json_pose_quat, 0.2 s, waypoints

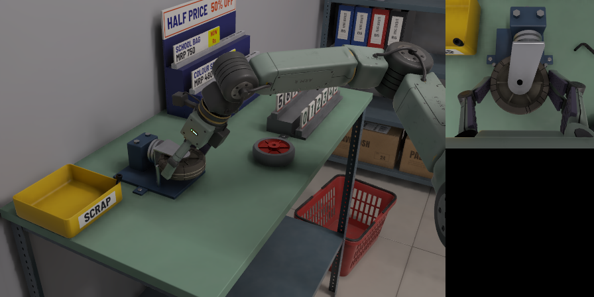R 728 -247 55, 46 -21 -86, -41 -91 0, 99. Base. Camera 563 602 559, 8 -87 -48, -100 -9 0
{"arm": {"position": [0.728, -0.247, 0.055], "rotation": [0.055, 0.943, -0.203, 0.256], "gripper": 0.099}, "base": [0.000, 0.000, 0.000]}

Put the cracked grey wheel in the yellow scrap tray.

{"arm": {"position": [0.721, -0.244, 0.055], "rotation": [0.054, 0.943, -0.203, 0.257], "gripper": 0.088}}
